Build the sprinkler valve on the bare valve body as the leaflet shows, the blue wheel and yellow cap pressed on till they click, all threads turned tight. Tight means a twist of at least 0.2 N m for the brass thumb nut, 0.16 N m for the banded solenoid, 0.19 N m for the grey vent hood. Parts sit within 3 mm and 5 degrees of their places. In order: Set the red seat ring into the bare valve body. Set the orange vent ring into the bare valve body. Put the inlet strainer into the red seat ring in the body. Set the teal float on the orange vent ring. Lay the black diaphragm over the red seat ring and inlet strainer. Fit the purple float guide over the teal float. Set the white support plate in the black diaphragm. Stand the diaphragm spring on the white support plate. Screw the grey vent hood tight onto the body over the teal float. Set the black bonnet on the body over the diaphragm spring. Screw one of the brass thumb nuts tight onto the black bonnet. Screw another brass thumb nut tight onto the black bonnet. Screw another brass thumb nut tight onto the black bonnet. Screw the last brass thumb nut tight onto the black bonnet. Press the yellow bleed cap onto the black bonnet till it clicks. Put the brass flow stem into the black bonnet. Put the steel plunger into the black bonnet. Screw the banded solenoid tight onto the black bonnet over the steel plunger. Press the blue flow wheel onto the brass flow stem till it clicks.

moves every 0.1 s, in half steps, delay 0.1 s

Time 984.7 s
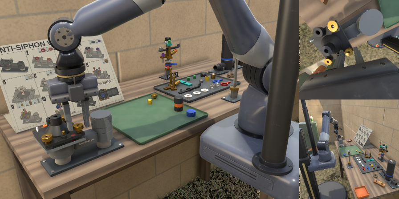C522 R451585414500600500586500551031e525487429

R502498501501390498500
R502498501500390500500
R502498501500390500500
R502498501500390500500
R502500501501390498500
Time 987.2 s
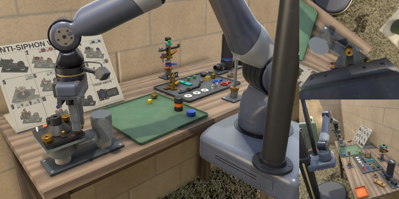C522 R451585414500600500498500400023e525487429

R502500501500508500500
R502500501500546500500
R502500501500588500500
R502500501499606502500
R502500501499608502500
R502500501499610502500
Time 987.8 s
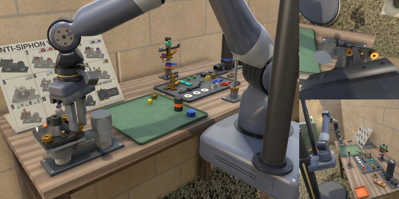C522 R451585414500600500446500416023e525487429

R502500501499610502500
R502500501499610502500
R504500502499610502500
R504500502499610502500
R504500502499610502500
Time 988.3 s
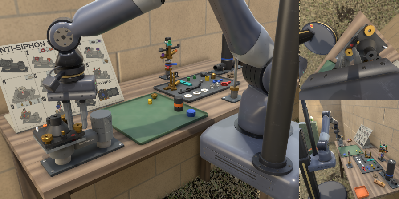C522 R451585414500600500400500505023e525487429

R504500502500610500500
R504500502500610500500
R504500502500610500500
R506500500499610502500
R506500500499610502500
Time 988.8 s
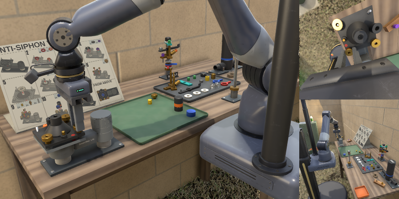C522 R451585414500600500445500583023e525487429

R506500500498610499500
R506500500498610499500
R506500500498610499500
R505500498498608499500
R505500498497610501500
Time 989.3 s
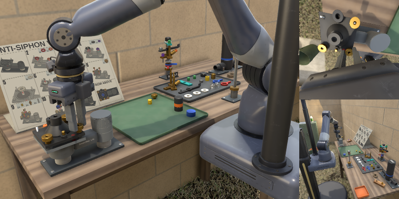C522 R451585414500600501553500584023e525487429

R505500498497610501500
R505500498497610501500
R505500498499610502500
R503500497499610502500
R503500497499610502500
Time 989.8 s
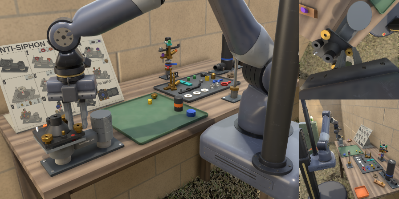C522 R451586414500600500600500496023e525487429

R503500497499610502500
R503500499499610502500
R503500499499602502500
R503500499499562502500
R503500499499522502500
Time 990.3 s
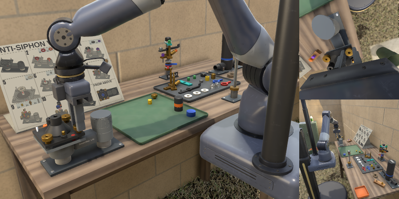C522 R451586414500600500549500413023e525487429

hold
hold
R503500499500500500510
R503500499500500500507
hold
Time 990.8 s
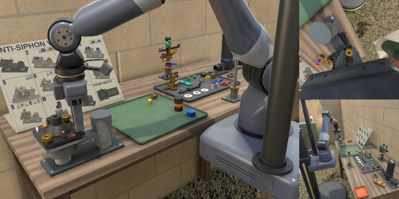C522 R451586414500600500540500408025e525487429

hold
R502496501500492500500
R502498501500452500500
R502498501500412500500
R502498501500394500500
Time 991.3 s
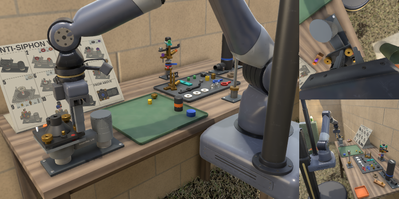C522 R451586414500600500553500415030e525487429

R502498501500392500500
R502500501500390500500
R502498501501390498500
R502498501501390498500
R502500501500390500500
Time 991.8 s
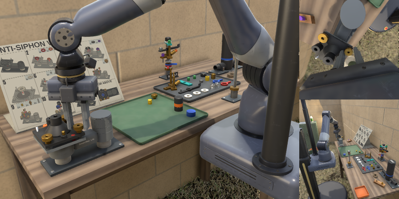C522 R452586414500600500600500502030e525487429

R502500501500392500500
R502498501501392498500
R502498501501390498500
R502498501500390500500
R502498501500390500500
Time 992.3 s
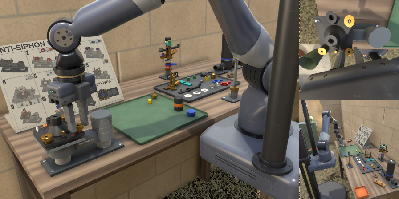C522 R451586414500600500558499582030e525487429

R502498501500392500500
R502500501501390498500
R502500501501390498500
R502498501500392500500
R502498501500392500500
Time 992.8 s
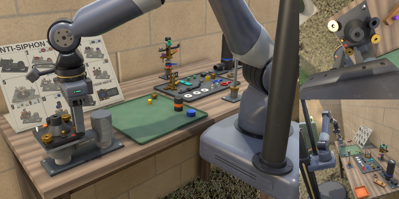C522 R451586414500600500448500586030e525487429

R502498501500390500500
R502500501500388500500
R502498501500388500500
R502498501500390500500
R502498501500392500500
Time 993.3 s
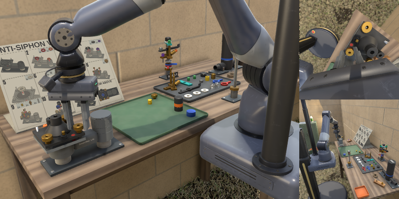C522 R451586414500600500400500498030e525487429

R502498501502390501500
R502498501502390501500
R502500501501390498500
R502500501501392498500
R502498501500398500500
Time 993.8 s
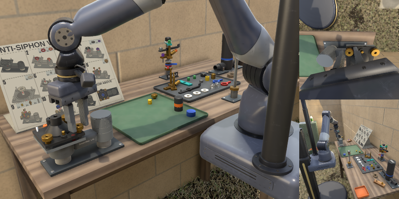C522 R451586414500600500442500418030e525487429

R502498501500436500500
R502498501500480500500
hold
R502498501500500500484
hold
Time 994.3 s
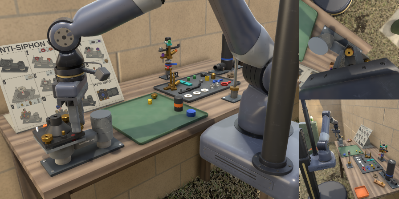C522 R451586414500600500498500400030e525487429

R502500501
hold
R503500499499508502500
R503500499499546502500
R503500499500588500500
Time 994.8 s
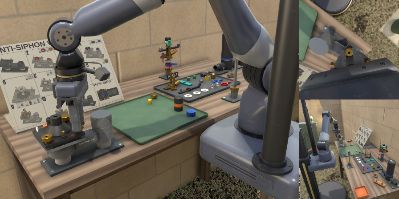C522 R451585414500600500497500400024e525487429

R502500501498606499500
R502500501499610502500
R502500501499612502500
R502500501499608502500
R504500502497608501500
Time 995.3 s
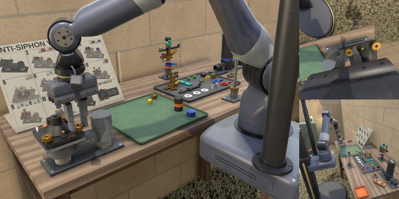C522 R451586414500600501416500445024e525487429

R504500502497610501500
R504500502500612500500
R504500502500610500500
R504500502500608500500
R506500502499610502500
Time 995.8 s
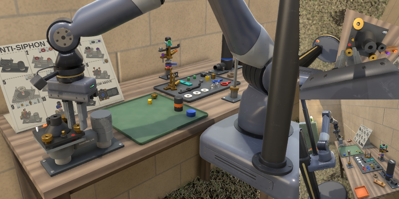C522 R451586414500600500411500545024e525487429

R506500500499610502500
R506500500500608500500
R506500500500608500500
R506500500500610500500
R506500500498610499500
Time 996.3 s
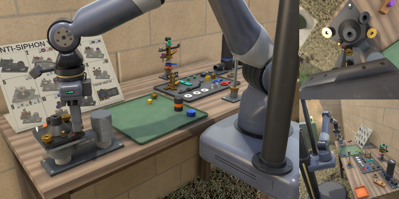C522 R451586414499600500494500600024e525487429

R507500499498610499500
R507500499498610499500
R507500499498610499500
R505500498498610499500
R505500498498610499500
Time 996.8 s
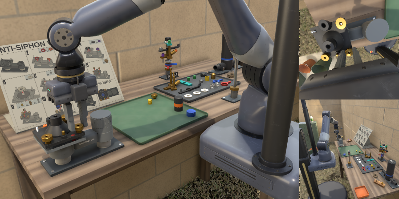C522 R451586414500600500577500564023e525487429

R505500498497608501500
R505500498497610501500
R503500497499612502500
R503500497500610500500
R503500497497608501500
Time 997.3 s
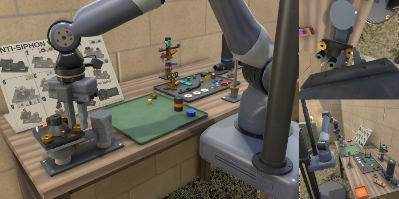C522 R451586414500600500594500465023e525487429

R503500497497602501500
R503500499499566502500
hold
R503500499500502500500
hold
